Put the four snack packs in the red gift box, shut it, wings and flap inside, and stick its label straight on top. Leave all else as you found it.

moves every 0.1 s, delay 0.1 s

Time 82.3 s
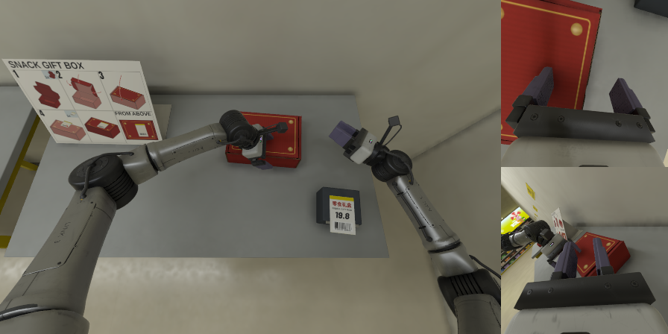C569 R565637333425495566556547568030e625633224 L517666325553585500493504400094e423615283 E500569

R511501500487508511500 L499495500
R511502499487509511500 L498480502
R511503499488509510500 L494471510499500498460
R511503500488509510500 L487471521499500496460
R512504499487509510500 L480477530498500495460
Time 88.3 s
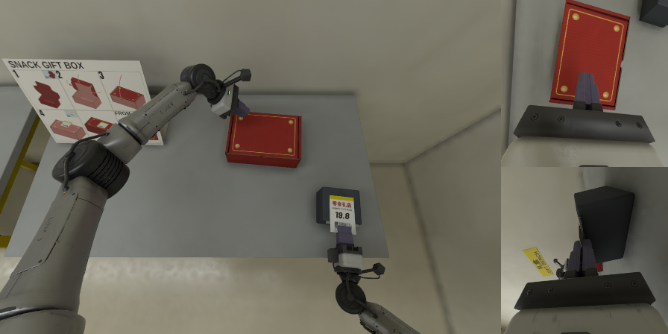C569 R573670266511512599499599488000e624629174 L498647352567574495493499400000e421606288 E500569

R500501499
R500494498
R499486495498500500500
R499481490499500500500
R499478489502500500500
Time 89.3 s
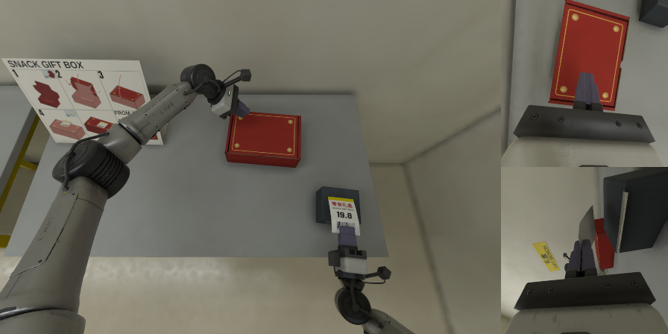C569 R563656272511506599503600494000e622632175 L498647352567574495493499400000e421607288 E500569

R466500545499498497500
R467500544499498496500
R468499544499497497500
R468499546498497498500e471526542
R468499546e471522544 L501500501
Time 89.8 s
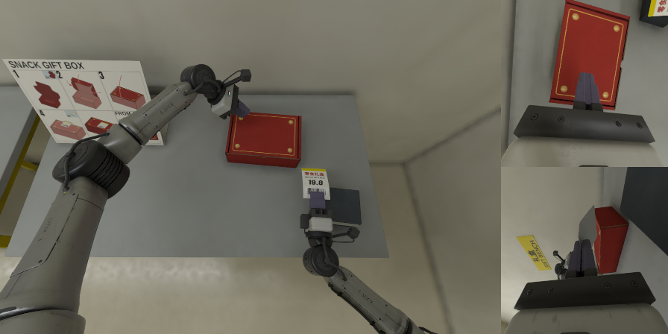C569 R547655294507507599508599493000e604650193 L498647352567574495493499400000e421607288 E500569

R469499546498499500500 L509502502
R469499546497499501500 L517503503
R470499546497500502500 L522504503500501500500
R471499546497500503500 L522504504
R471499546496501504500 L521505504
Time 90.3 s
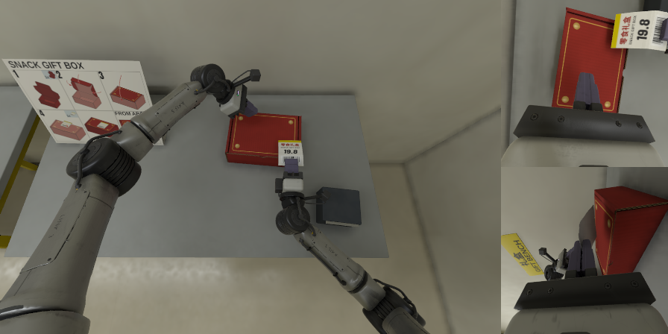C569 R530654319507511599506599489000e585658216 L507649354567574494492499400000e429606290 E500569

R472499545496502505500 L520504503501501500500
R475499539496502505500e469498537 L520504503
R481500531496502504500 L518504503
R491501517 L512502502
R497501505
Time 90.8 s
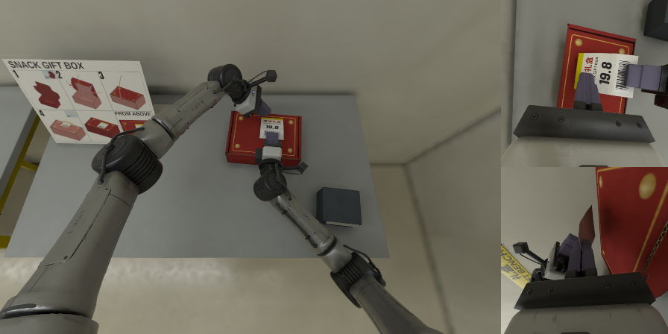C569 R519653338509517598498599483000e570657233 L516651355567574494491500400000e440606291 E500569

hold
hold
R501507501 L505505501500496500500
R502514502 L511510502500492500500
R502516500 L514513501500490500500
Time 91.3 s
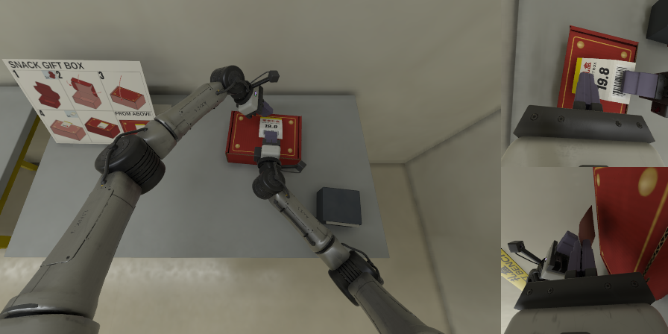C569 R519657339509517598498598483000e570657233 L519653356567574499499500400000e441607291 E500569

R501514497 L514514501500489500500
R499513496 L512512501500490500500
R499512496 L510510501500492500500
R500507498 L505512501500495500500
L501515501
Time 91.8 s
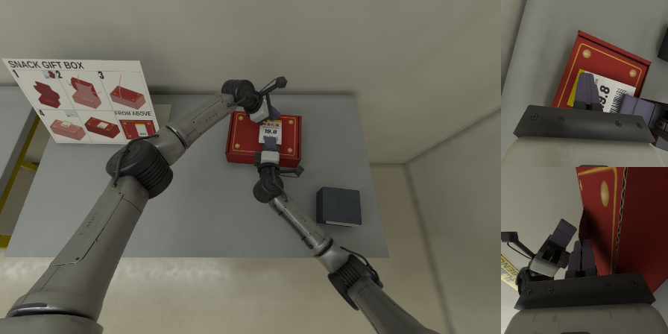C569 R519663337509517598498598483000e569658231 L524660356566574509513500401000e444610289 E500569

R500500500 L500517500
R500500500500500500510 L500515500
L500509500
hold
hold
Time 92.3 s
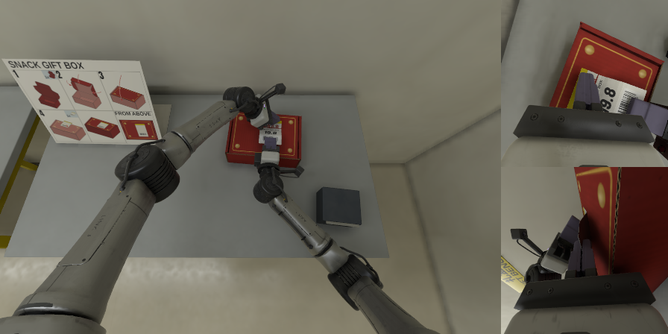C569 R519663337509517598498598483010e569658231 L525665357567574509513500401000e447612288 E500569

hold
hold
R500500499
R499500492
R499500483
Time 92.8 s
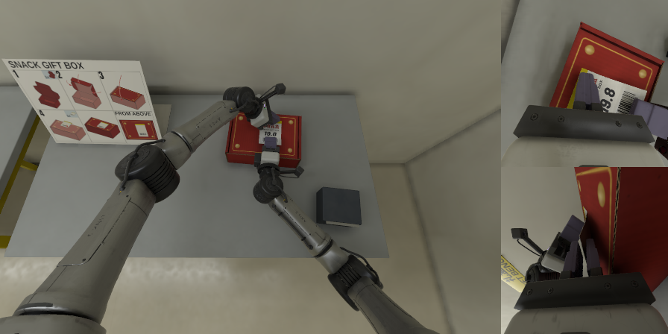C569 R519663336509517598498598483010e569658229 L525665357567574509513500401000e447612288 E500569

R498500473
R497501468
R497507473
R498514483
R500519495
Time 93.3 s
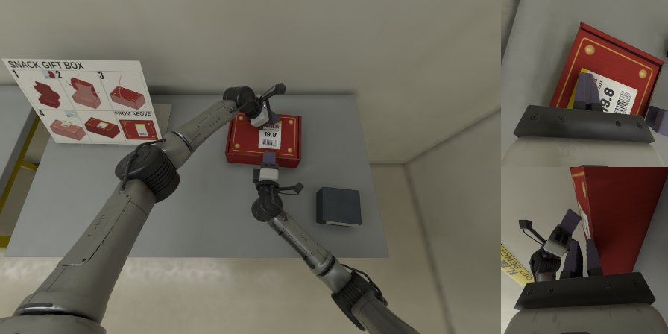C569 R518666322509517598498598483010e571660219 L525665357567574509513500401000e447612288 E500569

R500520503 L499504498
R500512505 L499504490500503500500
L498504481500505500500
L498504476499506501500
L498504475499506501500
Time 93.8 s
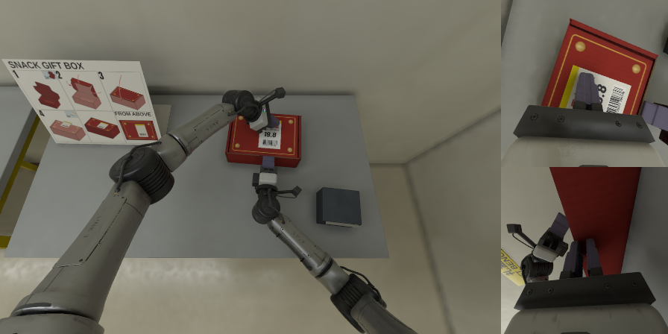C569 R518671323509517598498599483011e570660219 L524665350567574505507501400000e442614287 E500569

L498504476499506500500
L497504476499506500500
L498504476499507500500
L498504476499507500500
L498504476499506500500
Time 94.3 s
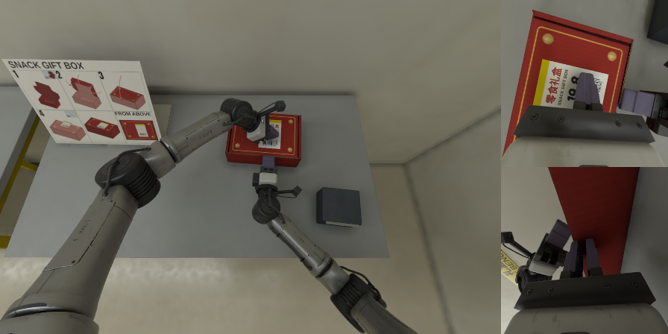C569 R518671323509517598498598483010e570660219 L523665340567574498496501400000e433616285 E500569

L497502478499506500540
L495490485498504501540
R500499498500500500540 L491477495498502501540
R500495484500500500540e506500489 L480471506499501500540
R501490468500500500540e511501477 L469473511500500500540
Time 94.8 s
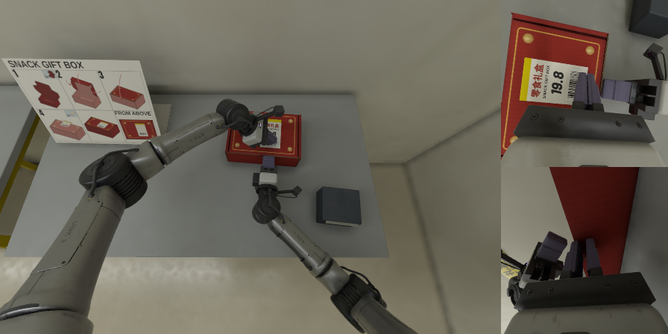C569 R518669319509517598498599483015e571660217 L516656336566575494491500400013e425614285 E500569

R506481459500500500540e516500470 L463477511500500500540
R511473459500500500540e518499470 L462479512500500500540
R513472466500500500540e517498474 L462480514500500500540
R510477475500500500540e513497481 L464480514500500499540
R505487486501500500540 L469483511499500500540
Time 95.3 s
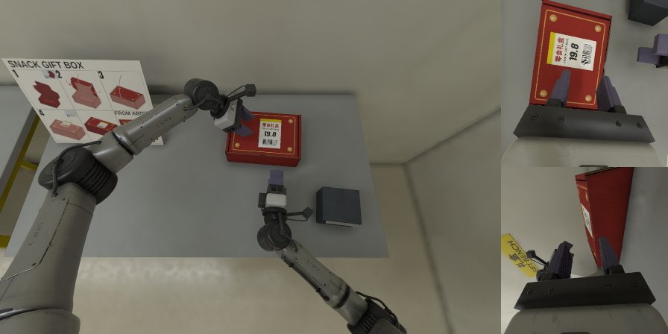C569 R523658301509518598498598482056e580659203 L497645342567574494491500400054e411607284 E500569

R502496496501501500538 L476488508499500500540
L488494504
R500500501500500500500 L496498501
hold
hold
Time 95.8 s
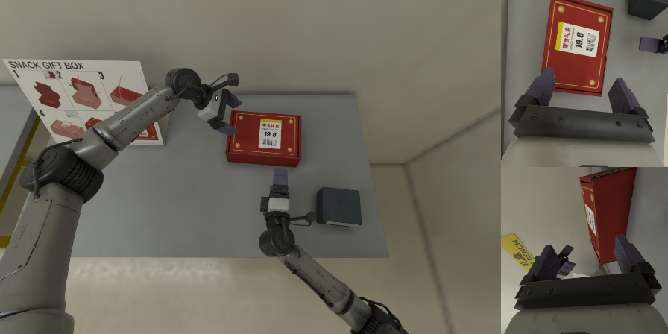C569 R523657300509517598498598483094e580659202 L491642344567574494491500400094e408605284 E500569

hold
hold
hold
hold
hold
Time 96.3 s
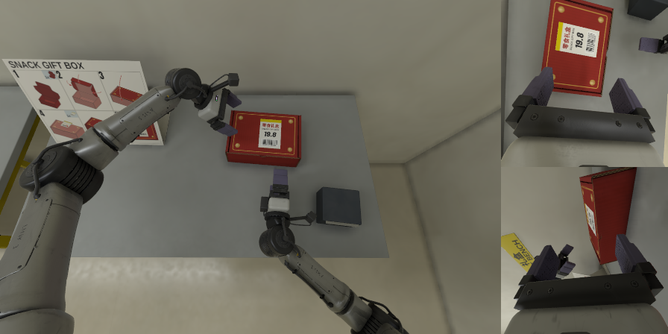C569 R523657300509517598498598483094e580659202 L491642344567574494491500400094e408605284 E500569

hold
hold
hold
hold
hold
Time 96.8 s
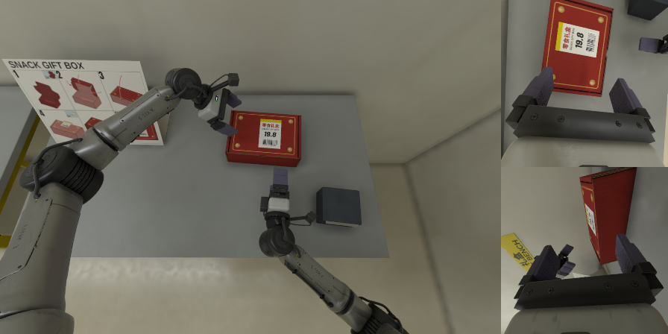C569 R523657300509517598498598483094e580659202 L491642344567574494491500400094e408605284 E500569

done
